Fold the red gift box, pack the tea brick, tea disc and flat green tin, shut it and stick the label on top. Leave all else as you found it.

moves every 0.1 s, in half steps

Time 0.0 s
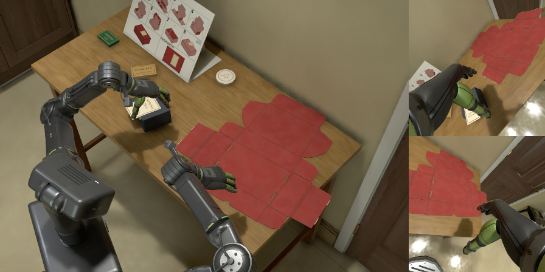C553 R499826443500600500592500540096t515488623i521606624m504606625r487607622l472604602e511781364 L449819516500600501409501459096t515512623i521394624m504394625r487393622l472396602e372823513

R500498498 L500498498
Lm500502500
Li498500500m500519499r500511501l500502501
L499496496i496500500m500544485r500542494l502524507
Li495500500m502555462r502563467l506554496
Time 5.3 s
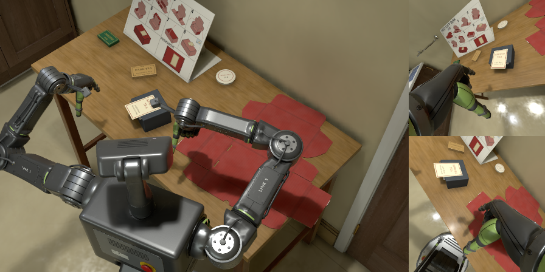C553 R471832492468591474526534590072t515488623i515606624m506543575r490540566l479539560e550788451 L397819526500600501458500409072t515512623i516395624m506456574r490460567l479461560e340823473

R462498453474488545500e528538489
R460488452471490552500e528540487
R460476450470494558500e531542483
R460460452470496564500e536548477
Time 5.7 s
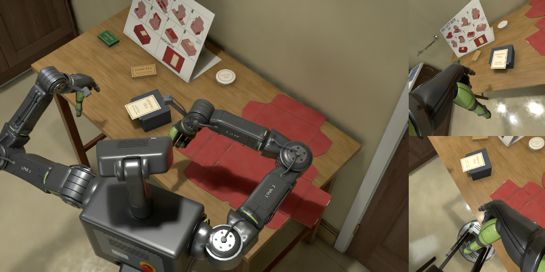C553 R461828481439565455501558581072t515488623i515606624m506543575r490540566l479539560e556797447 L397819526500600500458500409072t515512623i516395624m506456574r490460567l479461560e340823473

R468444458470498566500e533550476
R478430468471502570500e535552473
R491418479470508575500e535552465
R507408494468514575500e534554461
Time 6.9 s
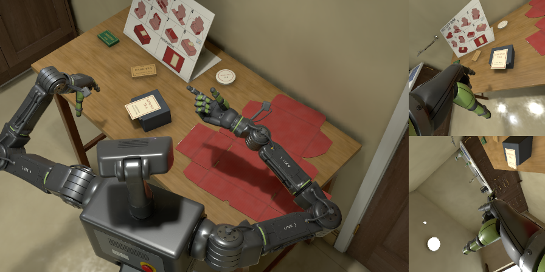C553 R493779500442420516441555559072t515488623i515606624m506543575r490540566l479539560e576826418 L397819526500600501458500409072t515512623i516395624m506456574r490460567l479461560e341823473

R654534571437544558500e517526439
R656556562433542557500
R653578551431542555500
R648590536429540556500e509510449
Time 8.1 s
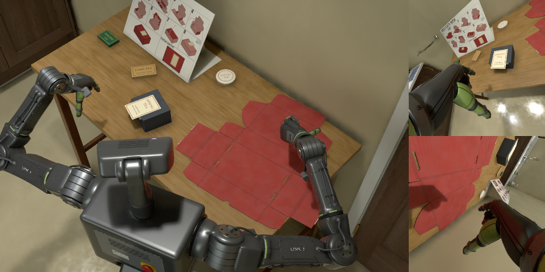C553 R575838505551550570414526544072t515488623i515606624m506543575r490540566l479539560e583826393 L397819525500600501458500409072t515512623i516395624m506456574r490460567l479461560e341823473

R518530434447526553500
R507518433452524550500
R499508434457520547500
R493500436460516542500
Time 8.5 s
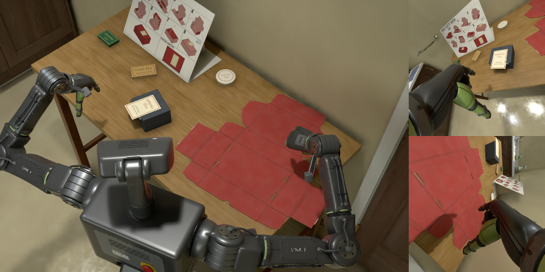C553 R575843489534586538415510552072t515488623i515606624m506543575r490540566l479539560e584823391 L397819525500600501458500409072t515512623i516395624m506456574r490460567l479461560e340823473

R490492439463512537500
R489486443464510533500
R490484449470508530500e500496502
R490482457475506524500e500498500
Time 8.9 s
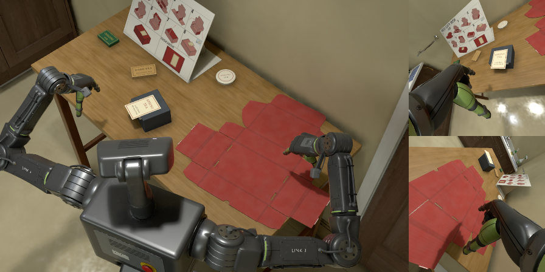C553 R572841476513598514418502557072t515488623i515606624m506543575r490540566l479539560e584821391 L397819525500600501458500409072t515512623i516395624m506456574r490460567l479461560e341823473

R491484461478504520500e500498502
R492484467481502517500
R494486475487502513500
R496488482490502509500
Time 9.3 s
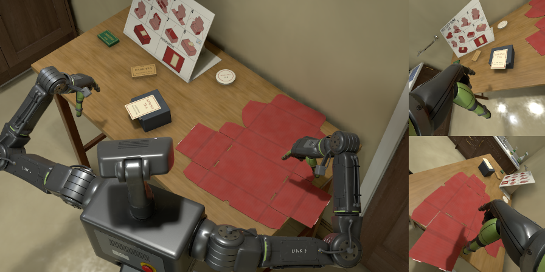C553 R570838470501600502419500558072t515488623i515606624m506543575r490540566l479539560e584820390 L397819525500600501458500409072t515512623i516395624m506456574r490460567l479461560e340823473

R497492488
R499496494499500502500
hold
hold
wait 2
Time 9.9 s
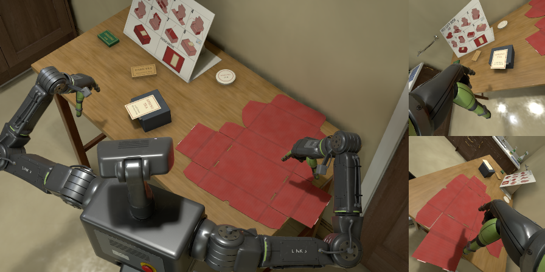C553 R570838469500600500419500558072t515488623i515606624m506543575r490540566l479539560e584820390 L397819525500600501458500409072t515512623i516395624m506456574r490460567l479461560e340823473

L504504501498504499500
L509512504495508495500e510516508
L516520509492514494500e518528514
L525528513492520492500e523532517
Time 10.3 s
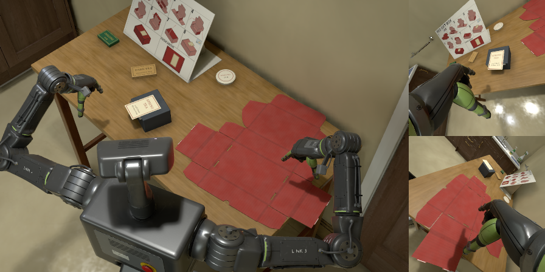C553 R570837469500600500419500558072t515488623i515606624m506543575r490540566l479539560e584819390 L398821526502600498454499411072t515512623i515395624m506456574r490460566l479461560e342826474

L537534516489526488500e530536524
L550538519489532486500e540540532
L566540520491538486500e550542538
L582540516491544486500e557538542
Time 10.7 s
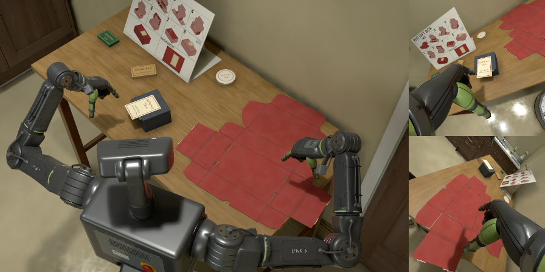C553 R570838469500600500419500558072t515488623i515606624m506543575r490540566l479539560e584819390 L410831530510599487433497426072t515512623i515395624m506456574r490460566l479461560e351834481

L600536514492550483500e569536548
L615530510496556482500e580530551
L628524503501558485500e588520553
L636516495505560487500e595508554
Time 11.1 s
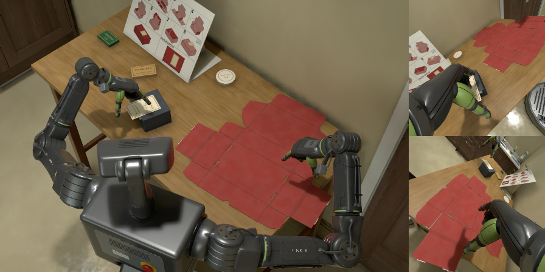C553 R570838469500600500419500558072t515488623i515606624m506543575r490540566l479539560e584819390 L435838533513597478409503460072t515512623i515395624m506456574r490460566l479461560e368840492

L640510486507560488500e599496553
L641502478510560489500e600482549
L639496470513560493500e601470544
L629492464518556496500e597462537
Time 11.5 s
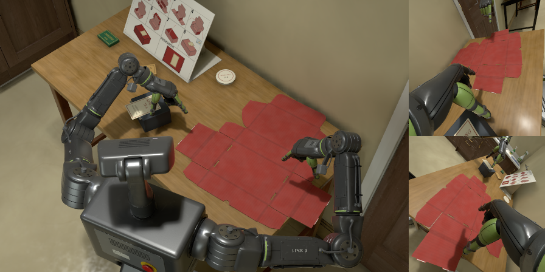C553 R570838469500600500419500558072t515488623i515606624m506543575r490540566l479539560e584819390 L466839529509597479401510506072t515512623i515395624m506456574r490460566l479461560e390836504

L615492463518550498500e591460528
L600490462518546498500e583456522
R498498499 L586492464518540500500e573454516
L569492470516534500500e562456510
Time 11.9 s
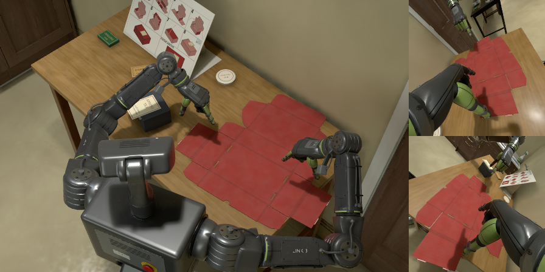C553 R570838469500600500419500558072t515488623i515606624m506543575r490540566l479539560e584819390 L489838522502599490409506542072t515512623i515395624m506456574r490460566l479461560e409826509

L554492475515528501500e548462505
L541494480513522501500e542468503
L527496485509514502500e529478500
L512496491506508501500
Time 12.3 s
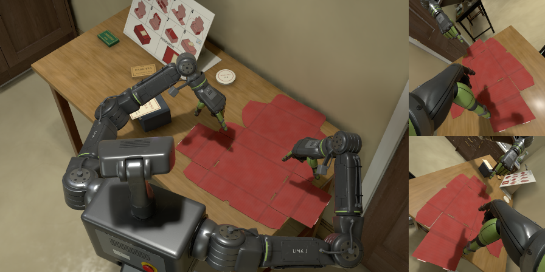C553 R570838469500600500419499558072t515488623i515606624m506543575r490540566l479539560e584819390 L499837518499600499418500557072t515512623i515394624m506456574r490460566l479461560e418819509

hold
L498498499
hold
hold
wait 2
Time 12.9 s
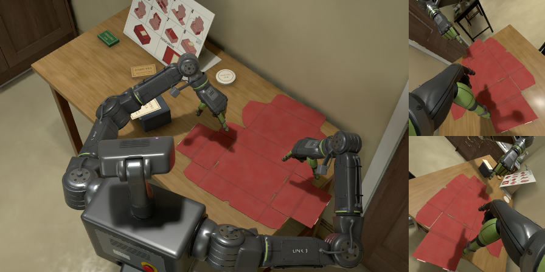C553 R570838469500600500419499558072t515488623i515606624m506543575r490540566l479539560e584819390 L500837517500600500419500558072t515512623i515395624m506456574r490460566l479461560e419819509

L495496497
hold
hold
hold
R486512511t500510501i500490501 L504514509500496500500t500490501i500510501
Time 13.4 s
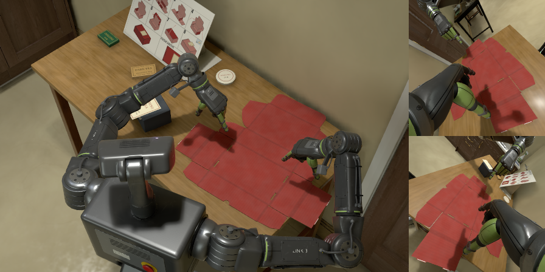C553 R570838469500600500419499558072t515488623i515606624m506543575r490540566l479539560e584819390 L499837517500600500419500558072t515512623i515395624m506456574r490460566l479461560e419819509

R474526522t500512501i500489501 L513528520500490500500t500488501i500511501
R469532528t500513501i500487500 L516536525500488500500t500487501i500513500
R469532528t500510497i499487490 L516534525500488498500t500490497i499513490
R471532527t500511491i500486484 L514534525500488498500t500489490i500514484
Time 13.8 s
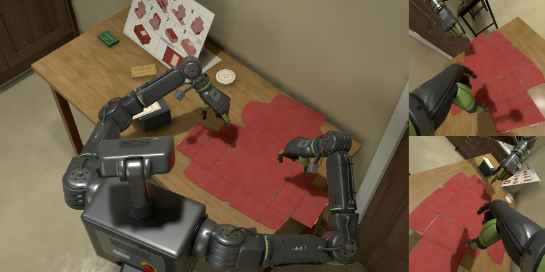C553 R565845474500600500419500558048t515503624i515588623m506543575r490540566l479539560e583823394 L503844522500600500414500552048t515497624i515412623m506456574r490460566l479461560e421822509

R471530525t501513483i501489484 L514534525502488500500t501487483i501511484
R471530525i501497492 L516534523502490500500i501503493
R471532527t500504492i501498498 L516532523500490500500t500496492i501502498
R471532527t499501500i500498500l500500499 L514532525500488500500t499498500i500502499
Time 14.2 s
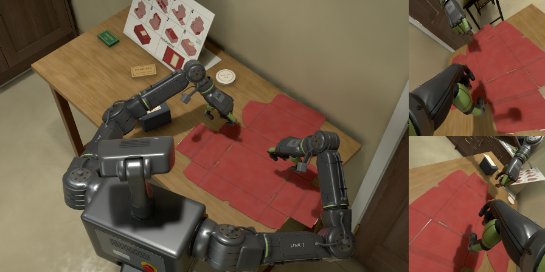C553 R560851480500600500419500558031t516515608i516578608m506543575r490540566l479539560e582827399 L506851527500600500411500545031t516485608i516422609m506456574r490460566l479461560e424824507

R471530527t500507500i501491497m500500497r500501498l500500498 L516534525502488500500t500492500i501509497m500500498r500500498l500499498
R471530527t500504498i500497499m500500499r500500499l500500499 L516534523502488500500t500496499i500503499m500500499r500500499l501500500
R473528525t501509496i501494498m500500497r500501498l500500498 L513530522502490500500t501491496i501506498m500500498r500499498l501500498
R481516515t500497498i499505501m500500501r500500501l500500501 L507518513t500503498i499496501m500500501r500500501l500500501
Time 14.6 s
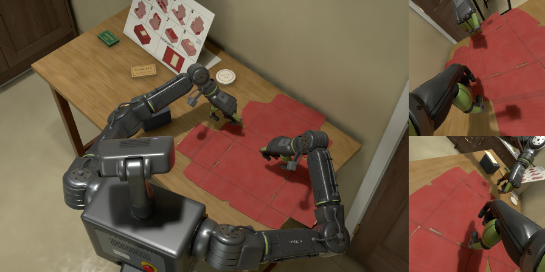C553 R554859486500600500419500558023t516520607i517572606m506543573r490540565l479539559e580831404 L510859533499600500407500537023t516479608i517428607m506456573r490460565l479461559e428825506

Rt500496500 L501504504500498500500i499496501l500500501
Ri499505501m500500502
hold
R498498499 Lt500501500
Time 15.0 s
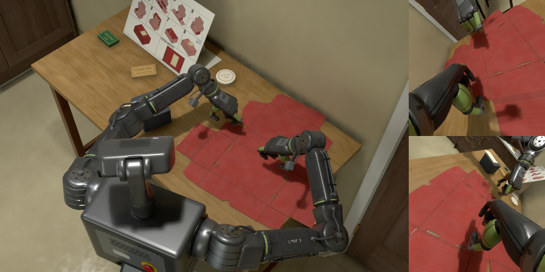C553 R552860487500600500419500558028t516517607i516576607m506543574r490540566l478539560e579831404 L511861534499600500407499536027t516482606i516424608m506456574r490460566l479461560e429825506

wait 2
R495496497
hold
R498496499
hold
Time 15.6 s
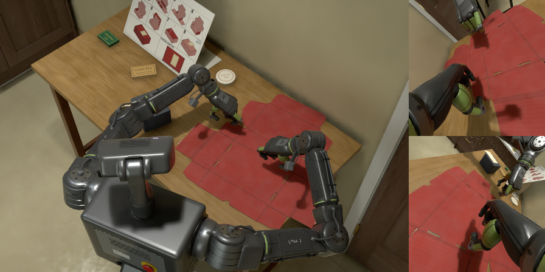C553 R552860487500600500419500558028t516517607i516576607m506543574r490540566l478539560e579831404 L511861534499600500407499535028t516483606i516424608m506456574r490460566l479461560e429825506

hold
Li505507504
Li505509502
Li505513495
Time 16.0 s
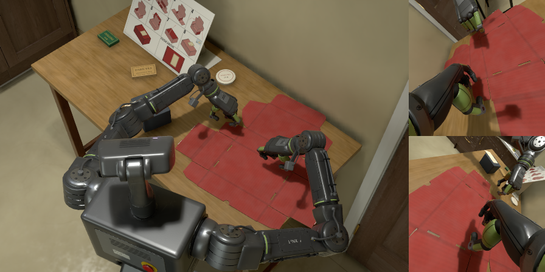C553 R552860487500600500419500558028t516517607i516576607m506543574r490540566l478539560e579831404 L511861534499600500407499535025t516483606i520429610m506456574r490460566l479461560e429825506

Li502514494
Li501513493
Li500511492
Li499511491
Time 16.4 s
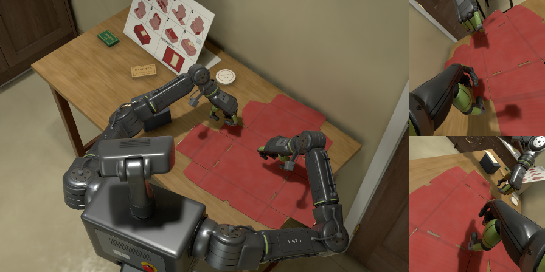C553 R552860487500600500419500558028t516517607i516576607m506543574r490540566l478539560e579831404 L511861534499600500407499535016t516483606i522447599m506456574r490460566l479461560e429825506

Li499509493
Li499509495
Li499508495
Li499508494
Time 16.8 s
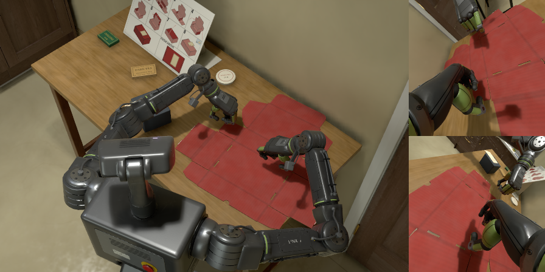C553 R552860487500600500419500558028t516517607i516576607m506543574r490540566l478539560e579831404 L511861534499600500407499535010t516483606i521459592m506456574r490460566l479461560e429825506

Li499508494
Ri504494504 Li499507493
Ri505493504 Li499506494
Ri505487495
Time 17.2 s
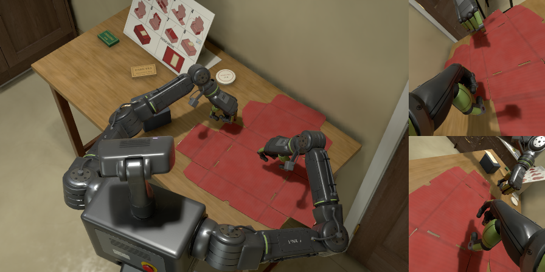C553 R552860487500600500419500558025t516517607i520571611m506543574r490540566l478539560e579831404 L511861534499600500407499536006t516483606i519467584m506456574r490460566l479461560e429825506

Ri503486494 Li500502498
Ri501487493
Ri500489493
Ri499489492
